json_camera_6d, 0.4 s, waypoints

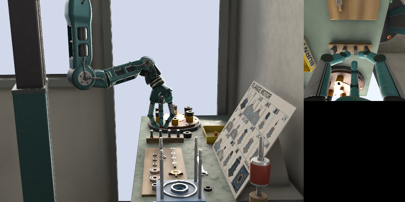R 39 93 1491, 2 97 23, -87 -10 49, 23, tips 0 -20 152, 17 10 153, -17 10 152. Camera 505, -2 -97 -23
{"arm": {"position": [0.039, 0.093, 1.491], "rotation": [-0.497, 0.206, -0.843, -0.867, -0.097, 0.488], "gripper": 0.023, "thumb": [0.000, -0.020, 0.152], "index": [0.017, 0.010, 0.153], "middle": [-0.017, 0.010, 0.152]}}

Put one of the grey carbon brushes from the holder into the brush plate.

{"arm": {"position": [0.035, 0.094, 1.491], "rotation": [-0.498, 0.204, -0.843, -0.867, -0.103, 0.487], "gripper": 0.023, "thumb": [0.000, -0.020, 0.152], "index": [0.017, 0.010, 0.153], "middle": [-0.018, 0.010, 0.153]}}
